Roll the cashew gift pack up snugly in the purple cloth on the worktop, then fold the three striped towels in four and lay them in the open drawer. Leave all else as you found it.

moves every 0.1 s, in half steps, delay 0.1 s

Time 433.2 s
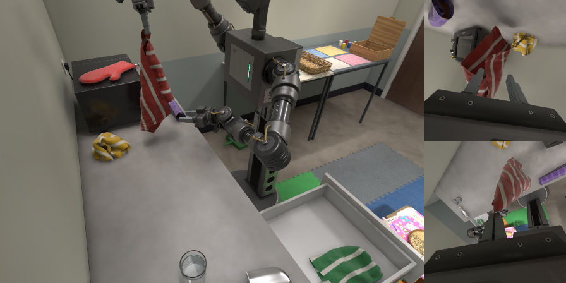C539 R442573517516593467496535594002e482538579 L471660502410523536462499407050e555637412

L478504537502482504500
L477506536501482502500
L472508529501486502500e474604584
L466510521501490502500e472560561
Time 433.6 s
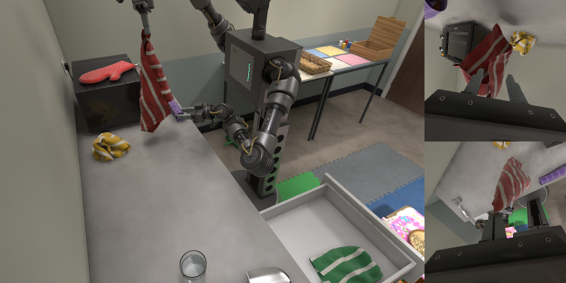C539 R442573517516593467496534594002e482538579 L467661508406521527473500404050e547661426

L460508513
L456508510
L455510509
L458510510
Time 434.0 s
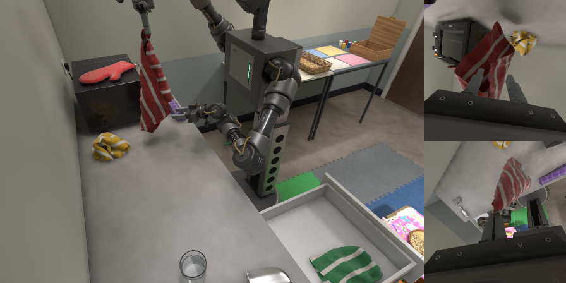C539 R442573517516593466496535594002e482538579 L458663512405521523477500403050e541666433

L462508510
L469506509
L478504504
L484502503
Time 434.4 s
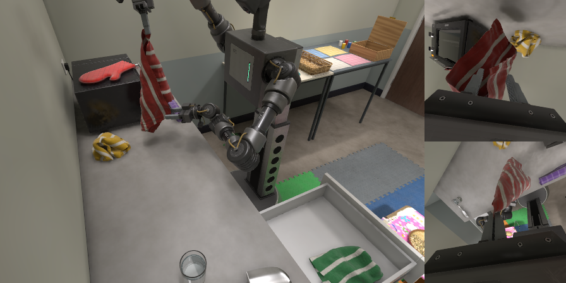C539 R442573517516593466496535594002e482538579 L452664514405521523477500403050e535661434

L492502502
hold
hold
hold
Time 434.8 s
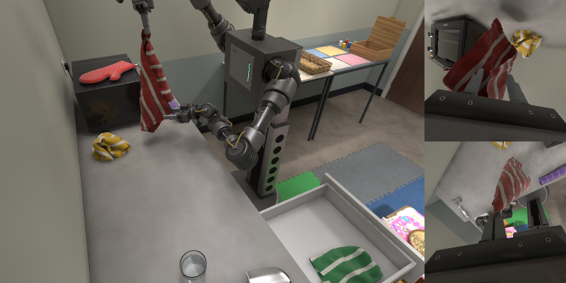C539 R442573517516593466496535594002e482538579 L450665514405521523477500403050e534660434

hold
L500500500500498500492
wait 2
L501498502500500500492
L501500502500500500492
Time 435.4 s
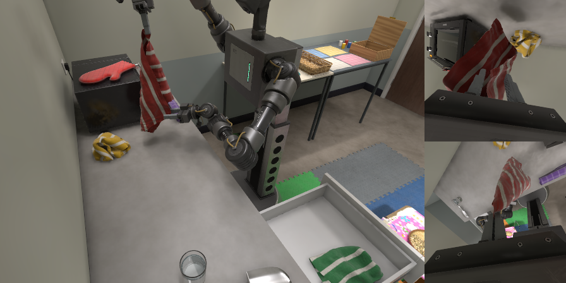C539 R442573517516593466496535594002e482538579 L450665514405521522478500403042e533661434

L500500500500500500492
L500500500500500500492
L500498500500500500492
L500500500500500500492
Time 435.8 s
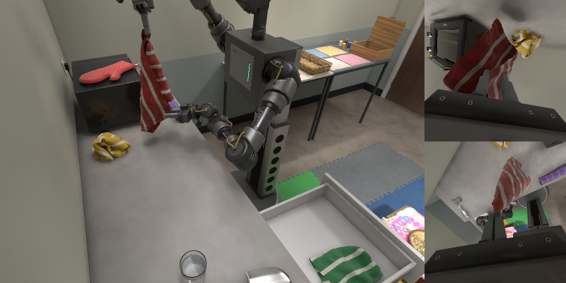C539 R442573517516593466496535594002e482538579 L450665514405521522478500403026e533661435

L500500500500500500492
L500500500500500500493
L500500500500500500494
hold
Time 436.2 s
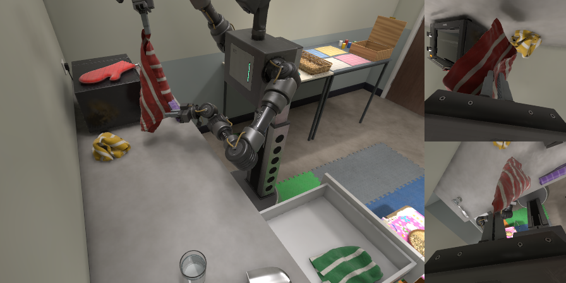C539 R442573517516593466496535594002e482538579 L449665514405521522478500403011e533661435

L500500500500500500497
hold
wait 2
L500498500500500500497
hold
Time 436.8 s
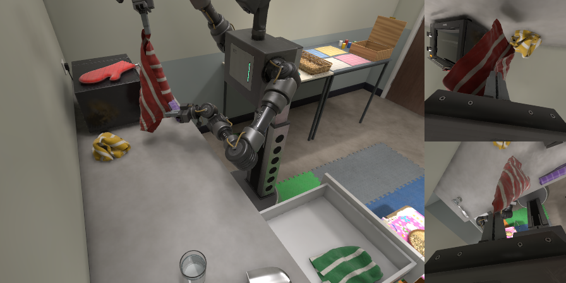C539 R442573517516593466496535594002e482538579 L449665514405521522478500403002e533661434

hold
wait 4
R501500502498496501500 L504498496500504500500
R504502503497492504500 L511496490499508498500
R506504504498486505500 L518494482499512498500
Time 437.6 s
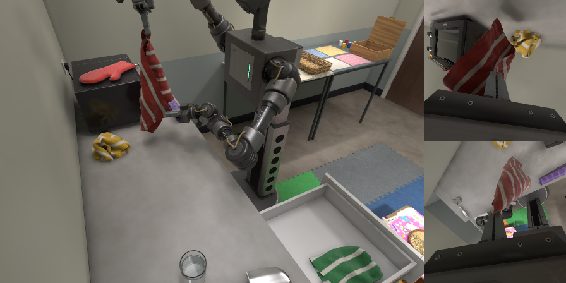C539 R442573517516593466495535594002e482538579 L450665514405521523477500403002e534660434

R508504503496482506500 L523494475499514498500
R510504502495476509500 L528490466499518498500e534420438
R509506505495472512500 L532490462498522496500
R510508506495470512500 L535488458498526496500
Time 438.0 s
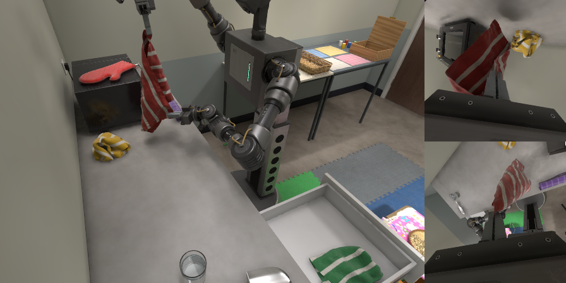C539 R443574517516593466482537591002e481537582 L454663509407522531468500405002e539648424

R510508506495468512500 L536490460498526496500
R512508505495468512500 L536488460498524496500
R512508505495468512500 L536486460497524495500
R512510505496468511500 L535484458497524495500
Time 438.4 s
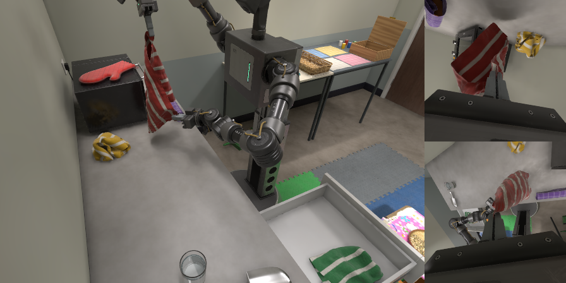C539 R445576518516593466460538584002e478536588 L461661501414524546453499412002e550633413

R508512507496468511500 L533482459495524494500
R508514507495470512500 L530478461492522493500
R509518509495470512500 L527474460491520491500
R508520512496468511500 L524472463490518489500e535440489
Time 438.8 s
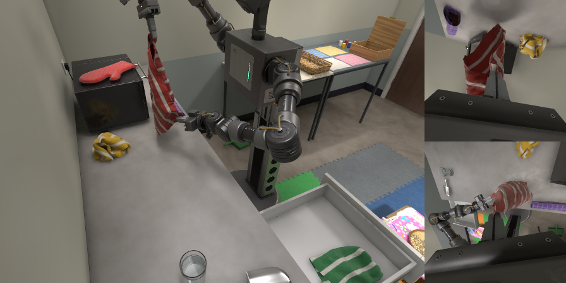C539 R447578519516593466440536572002e476536593 L468657493424529558439499420002e562622407

R508522512496468511500 L524470463488518488500
R508522512496470511500 L525470461488518488500
R507522510496470511500 L526470458488518488500
R507520510496468511500 L527470460488520490500
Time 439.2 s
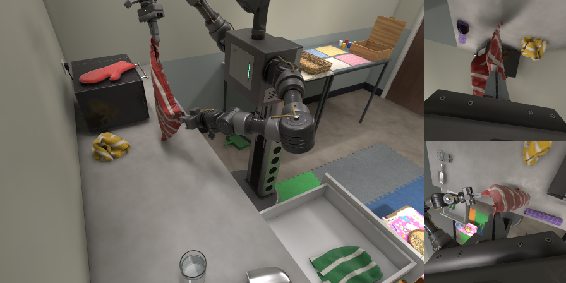C539 R449583521516593467424532556002e472536599 L473652485434539564430498429002e570611405

R509520509496468511500e495500527 L527470460488520490500
R508522512495468512500 L527470460488520488500
R508522512495468512500 L527470460488518488500
R508522512496470511500 L526470463488518488500
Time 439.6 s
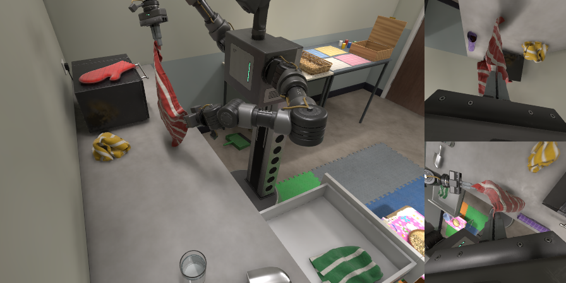C539 R450587523515594468411527537002e471536605 L478646476446549568421498439002e575604405

R508522512497470513500 L526470463488518488500
R510524511499470512500 L524468463485516487500
R508526512501470511500 L523468466480512487500e494448510
R509530513502472508500 L523466471475508486500e490442512
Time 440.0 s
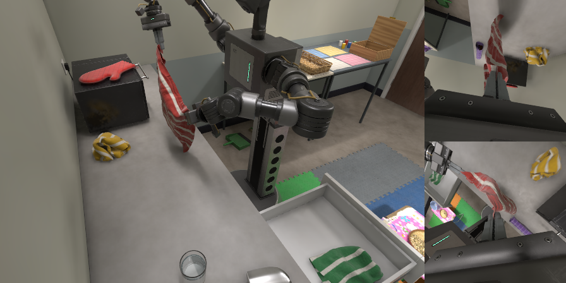C539 R452592525514594469404520517002e469537608 L483640469458559569414500448002e577598406

R511532517503474510500 L522464471471506486500e485440514
R511534517503474510500 L520462472470506484500e479438517
R511532517503474510500 L521464474470504484500e478432522
R508534516504474509500 L522464471470504484500e477432525
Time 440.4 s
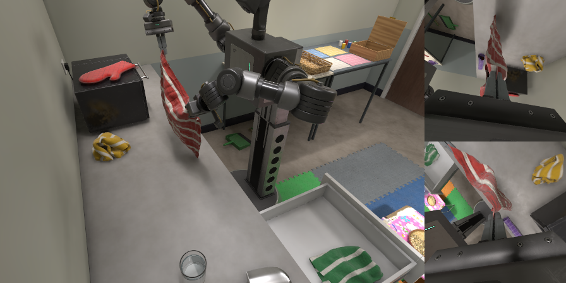C539 R454598528514595474401514499002e469537610 L488633462467574559412499452002e574586408

R510532515504476509500 L522464471470504484500
R512532514504474509500 L522462471468504485500
R510532515503474510500 L522462471468504485500e477422540
R509534518503474510500 L522462471468506485500e482414549
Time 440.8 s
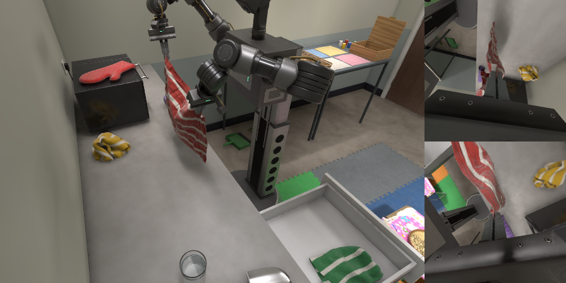C539 R456605531512597479402508482002e469537611 L492625457477587543411499454002e571573413

R509534518503476510500 L520462472470504484500e484412554
R510528515504478507500 L517464476473504486500e487418555
R508524512504480507500 L515470477476504487500e493428553
R505518506503484505500 L514478482482502491500e494446543
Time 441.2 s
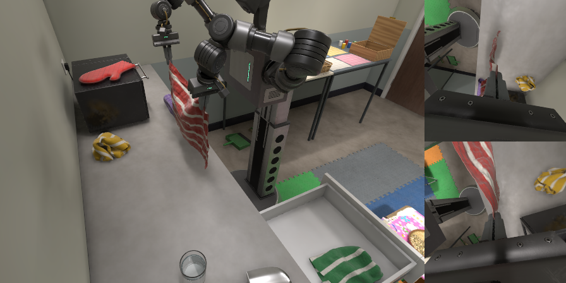C539 R457611534509598482406503467002e468537611 L496619452487595527410500456002e568557423

R504512504502490504500 L509484487488500493500e498464532
R503506501 L505490493e498480519
L501496497497502499500
R500500500500498500500
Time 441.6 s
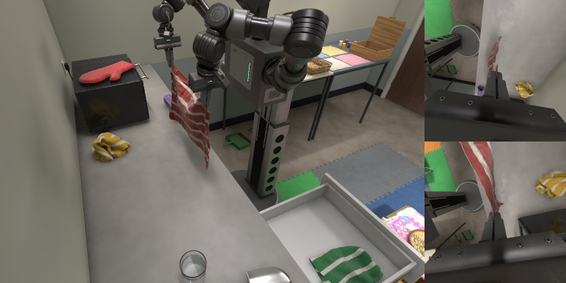C539 R458614535508598484409500458002e469537611 L499614448493598516410500457002e567548430

hold
hold
hold
hold
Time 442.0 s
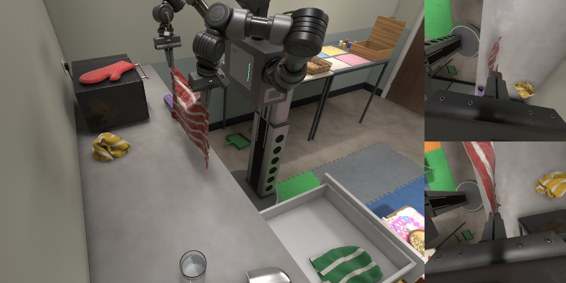C539 R458614535508598484409500458002e469537611 L498614448493598516409500458002e567548430

hold
hold
hold
hold
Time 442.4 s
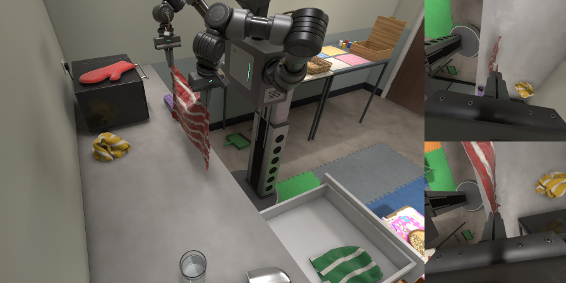C539 R458614535508598484409500458002e469537611 L498614448493598516409500458002e567548430

hold
hold
hold
hold
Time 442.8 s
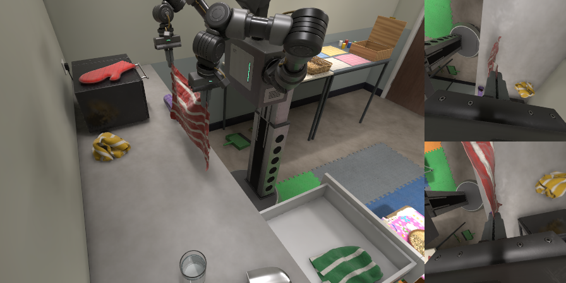C539 R458614535508598484409500458002e469537611 L498614448493598516409500458002e567548430

hold
hold
hold
hold
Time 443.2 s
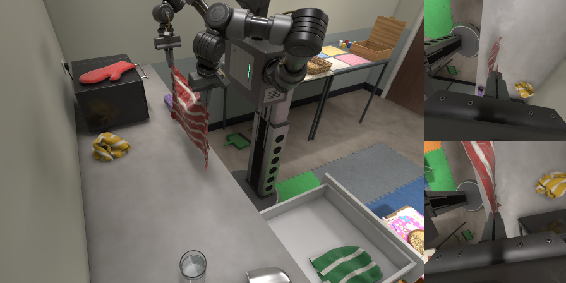C539 R458614535508598484409500458002e469537611 L498614448493598516409500458002e567548430

hold
hold
hold
hold
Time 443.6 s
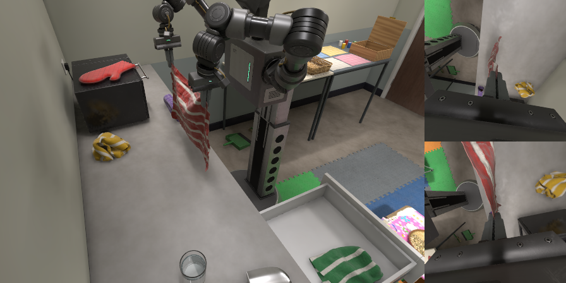C539 R458614535508598484409500458002e469537611 L498614448493598516409500458002e567548430

hold
hold
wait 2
R509502505 L510502502
R518504509 L521504505499500498500
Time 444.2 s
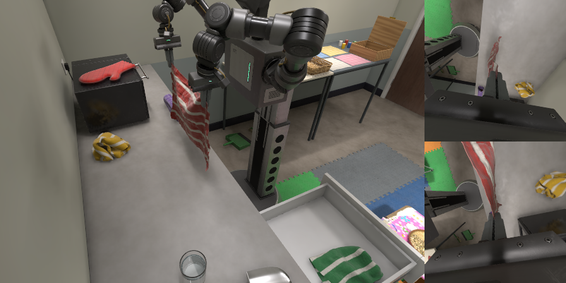C539 R458614535508598484409500458002e469537611 L499614448493598516409500458002e567548430

R530504512502500499500e507494510 L533506508
R539504516504500498500e509492509 L542506513500500496500
R551506522505500497500e508494512 L554508516499502494500
R559510524505498497500e505496515 L563510516499502494500
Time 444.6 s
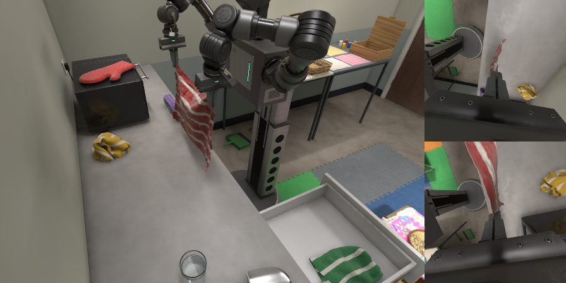C539 R465615538508599486409502458002e470536613 L505615450494599515409501458002e571549428

R564512526504498496500e505496515 L567512518499502494500
R564510526504498496500 L567510518499500494500
R564510526507498496500 L567510518498500492500
R562512527507500496500 L567510518498502492500
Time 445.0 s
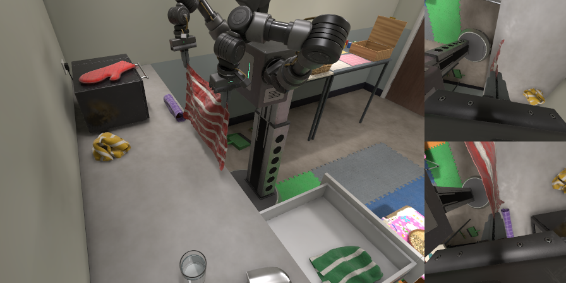C539 R477618543510599489410505457002e471535616 L518618453498599514409504458002e580551426

R562512527504500496500 L567512518501502493500
R562512525504498496500 L564512517501500493500e543512492
R554520523504498496500 L556520515499500494500e535512494
R542532517505498497500 L544532512499502494500
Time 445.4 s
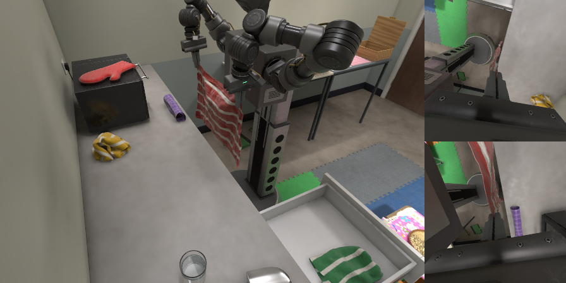C539 R489620548513599493410508457002e471535618 L531620457503599514409508459002e588554424

R523548511505500497500 L526548507499502494500
R508560503505500497500e480516468 L511562504
R500568500e475522463 L500568500500500496500
R502568499504500498500e473526460 L500568500500500496500
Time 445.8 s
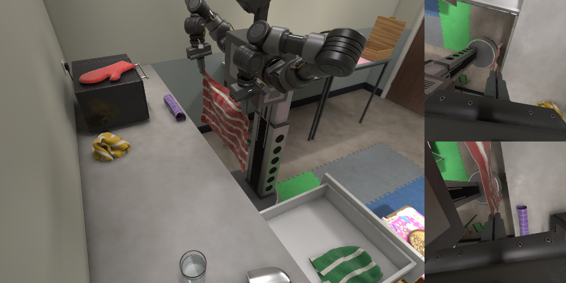C539 R494630550514599497410511457002e468537614 L536630458506599513409511459002e590558421

R503566501504500498500e473530458 L501564502498500496500
R501564502504498498500e473530458 L501562502498500496500
R487554497e474530466 L488554495
R471540487502500499500e478526473 L471540487499500498500
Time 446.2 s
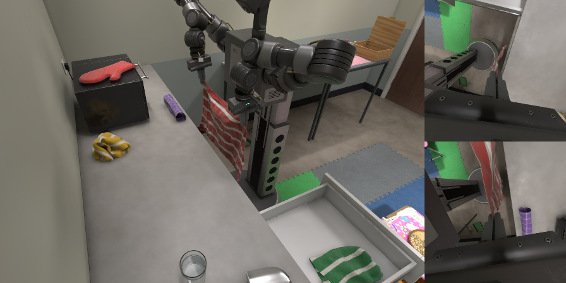C539 R494643550515599499411513457002e463543605 L536643458509599512410513459002e584563418

R454526478e482522482 L454524478
R442514473 L443514475
R438508473 L437508471
R438508473501500502500 L437508471497500499500
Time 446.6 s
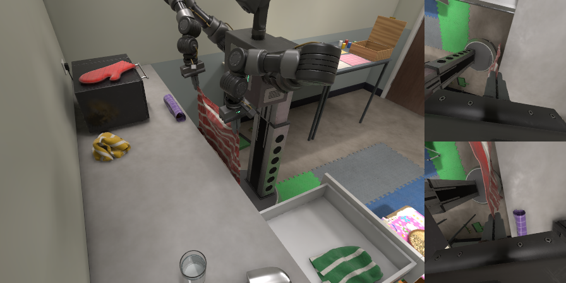C539 R485648546516599500411514458002e459548601 L527648454510599512410514459002e575565417

R437508471 L437508471e448492512
R437510471 L439510472e449494514
R438512470501500502500 L439510472e453498512
R441514471 L439514472498500501500
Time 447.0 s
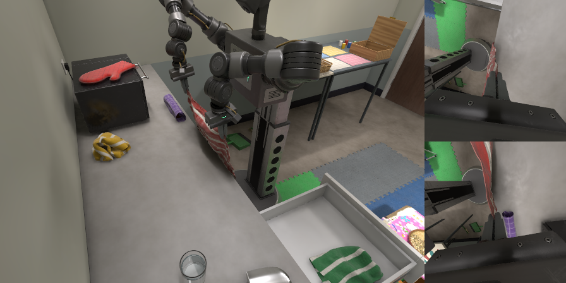C539 R472650540515599501411514458002e457551598 L514650448511599511410514459002e565564419

R440520474502500504500 L441520471496500502500
R440524474500500504500e497518470 L442524473496500504500
R442528473500500504500e497518468 L442526473
R444528472498500505500 L442526473497500504500
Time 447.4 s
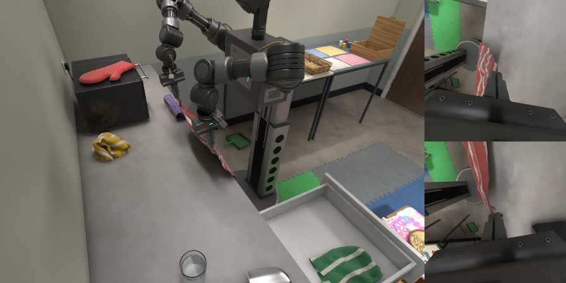C539 R460655534514599501410513458002e455555592 L502654443509599509410512458002e555565421

R443528475 L443528475497502504500
R443528475500500504500 L443528475
R440526474e486538471 L442528473496500502500e451528509
R442528473e486542471 L442528473e451532509
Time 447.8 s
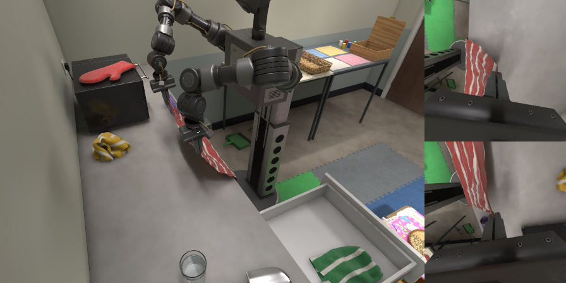C539 R449660529511599501410511458002e454560586 L491660437508599508409510459002e545569423

R442528473499500503500e487544473 L442528473
R443528475e486548471 L443526475499500503500
R443526475e488550470 L443524475
R442526473499500503500e491552469 L442524473499500503500
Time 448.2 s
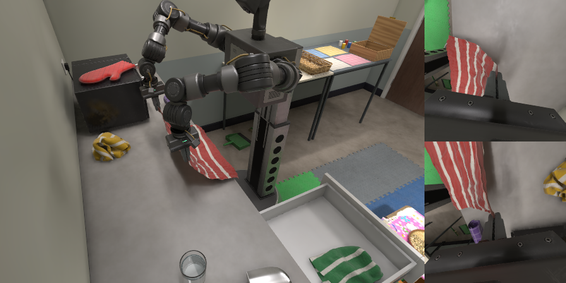C539 R437666524510599501410510458002e451569580 L479666432507600507410509458002e535575426

R441524471498500505500 L439524472498500505500e452536519
R439522472496500506500 L439522472496500506500e457538517
R441520471495498509500e501544466 L439520472497500508500
R442518473495500509500e500552464 L442518473495500509500
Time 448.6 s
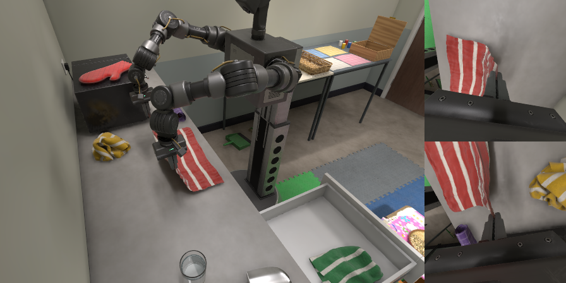C539 R425670518507600499410507458002e451578573 L467670426504600506409506458002e525581430

R447516475496500506500e506548466 L446516477
R454514480498500505500e510540466 L454514480496500506500
R466512486498500505500e510532471 L466510486e475528517
R477508489e508524480 L477506489497500504500e482524509
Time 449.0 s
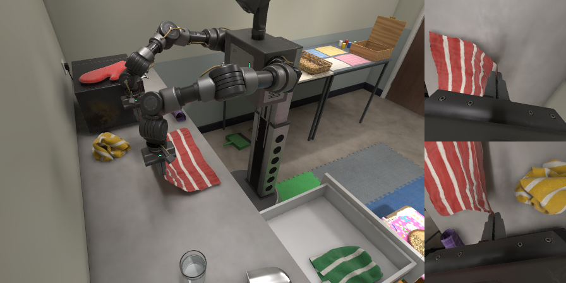C539 R415674513503600497409502458002e452588565 L457674422500600504409501458002e517587435

R488502493499500503500e504514489 L488504495
hold
hold
hold
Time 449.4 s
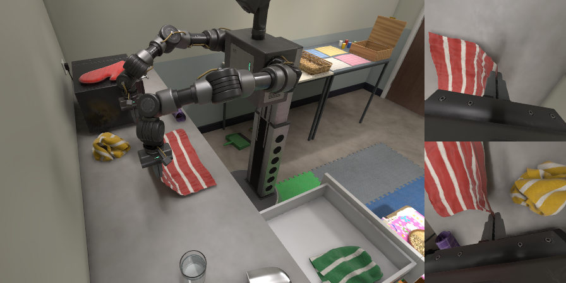C539 R413675512502600497409500458002e453591562 L455674421499600503409500458002e514590437

hold
R500500500
hold
hold
hold
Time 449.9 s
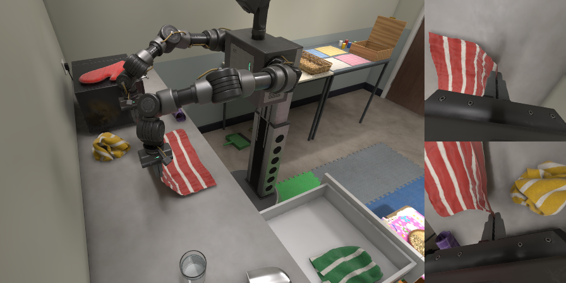C539 R413675512502600497409500458002e453591562 L455674421499600503409500458002e514590437

R506500504499500503500 L505498502499500503500
R512500507 L513498505
R521496510498500505500 L521498507498500505500
R529496513496500506500 L528498511496500506500
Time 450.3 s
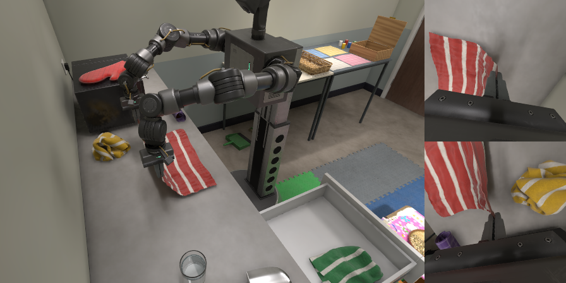C539 R414675513501600497409499458002e452590565 L456674421498600502409499458002e517589435

R537496515495500509500 L534498514495500509500
R542498517494500510500 L540498518496500511500
R546496520495500512500 L543496519495500512500
R546498520495500512500 L544496516495500512500
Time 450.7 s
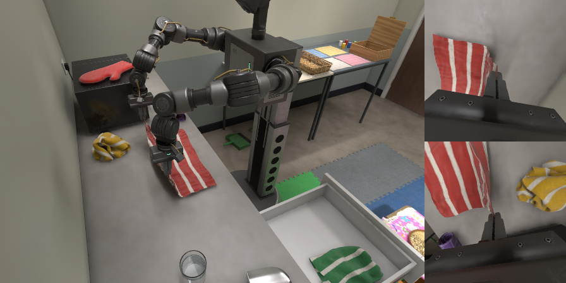C539 R420674516495600494409493458002e447586575 L462674423492600500410493458002e527587426

R546500520494500510500 L544502516495500512500
R545506518494500510500 L542506517497500513500
R545510518495500512500 L540510518496500511500
R545512518495500512500 L542512517495500512500
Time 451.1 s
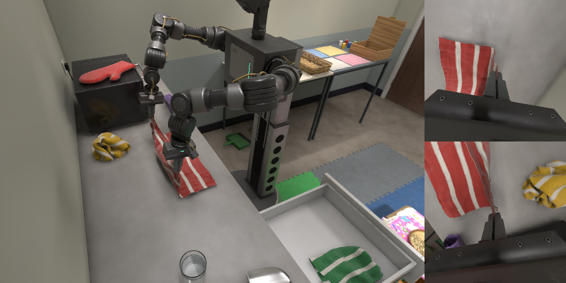C539 R430675520486598489410483459002e444583583 L472674427483598496411483458002e539587418

R544512521495500512500e497494513 L544512516495500512500e548504479
R544514521495500512500e499496507 L544514516495500513500
R543516519495500512500e501496502 L542516517495500512500
R540520518495500512500e503502492 L538520515495500512500
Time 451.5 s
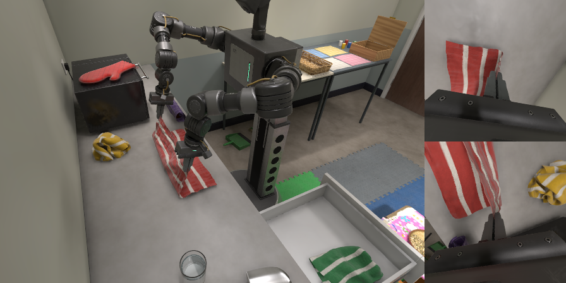C539 R439677524478596485412474460002e443582587 L480677431475596492413474458002e549588414

R537524517495500512500e503508487 L536524514495500512500
R537526515495500512500e503512483 L535526512493500512500
R537528515495502513500e504516476 L536528514494500514500
R537528515495502513500e506518471 L534528514495500513500
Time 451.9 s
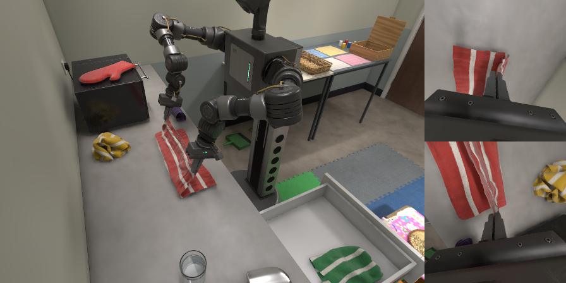C539 R447682527470594482415465461002e443583585 L487682433467593488416465460002e556592410

R534530514495500512500e508520467 L533530513495500512500
R531534514495500512500 L530534512495500512500
R529536513495500512500 L529536513495500512500
R529540514495500512500 L527540514495500512500
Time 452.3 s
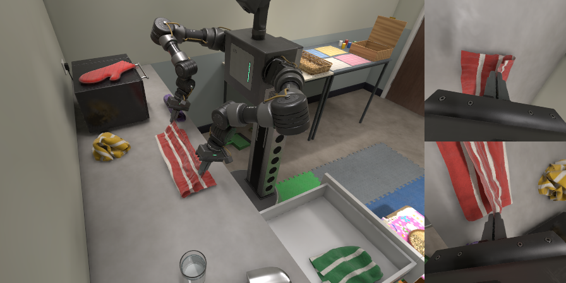C539 R453688530462590479418457463002e445587578 L494688436459590484419456461002e561597408

R529540513495500512500 L527540514495500509500
R524540513496500511500 L526542512495500509500e523552493
R520538508497502508500 L521538510497500508500e526554489
R514534506498502505500 L517534507496500506500
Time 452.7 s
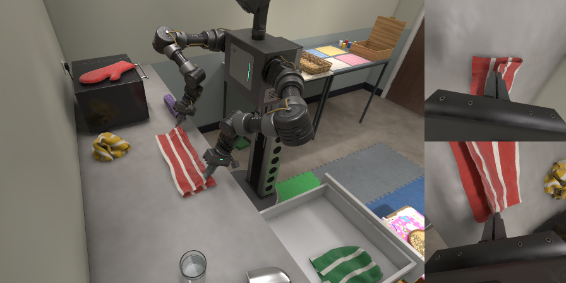C539 R459696532456586476421450465002e448595569 L499697438453586481422450462002e565606406

R509526505498500505500 L511526504498500505500
R507518505 L506518504
R504510504
L501502502
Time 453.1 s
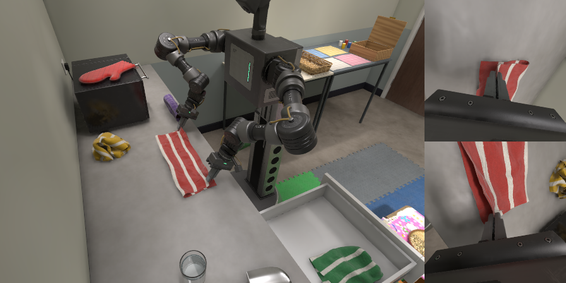C539 R461701533453585475422447466002e450600564 L501701439451585481424447463002e569613405

hold
hold
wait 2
R500500500500500500522 L501498502498500501522
hold
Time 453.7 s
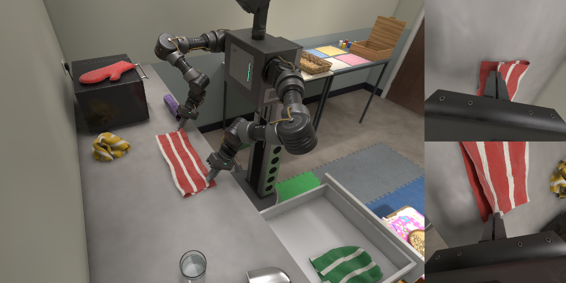C539 R461702533453585475422447466002e450601563 L501702439451585481424447463002e569613405

L500500500500500500500
hold
L500500500
hold
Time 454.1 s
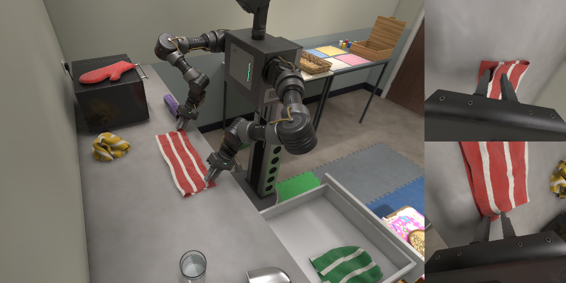C539 R461702533453585475422447466024e450601563 L501702439451585480424447463024e569613405

hold
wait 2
R499498507 L504498496
R498496514 L510496488
R496494524 L517494480
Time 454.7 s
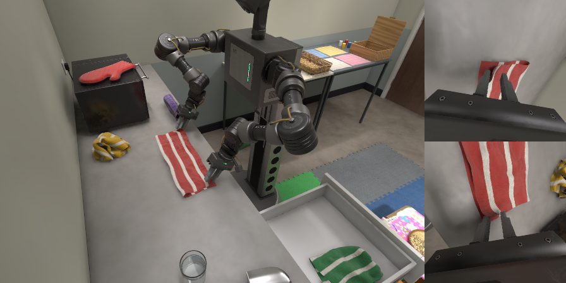C539 R460701534453585475422447466024e450601563 L502701438451585480424447463024e569613405

R497490530 L522490476
R501480529 L523484480
R503472523e513456494 L522476485
R503466519e522440487 L519470488
